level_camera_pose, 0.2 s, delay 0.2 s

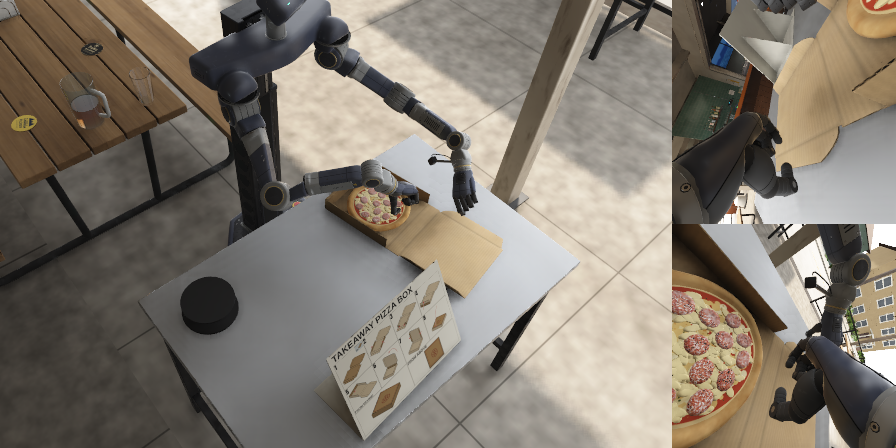R 283 1462 1216, 25 93 -28, 76 -1 65, 20, tips 17 22 106, 17 70 107, 6 44 74, -10 40 66, -21 39 59. L 500 1494 1244, 41 85 -33, 33 20 92, 18, tips 16 -24 106, 17 -70 106, 6 -44 72, -10 -40 64, -21 -40 58. Base. Camera 2389, 3 79 62, 100 -4 0
R571866554525593472576499565020t500500500i500500500m500500500r500500500l500500500 L625873561541585467533520592018t500500500i500500500m500500500r500500500l500500500 B500500500

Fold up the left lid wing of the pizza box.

R569866578520596480570500572015t500505499i500494499m500500498r500500499l500500499 L627876562540584462532526591028t500506501i499494502m500500501r500500501l500500501
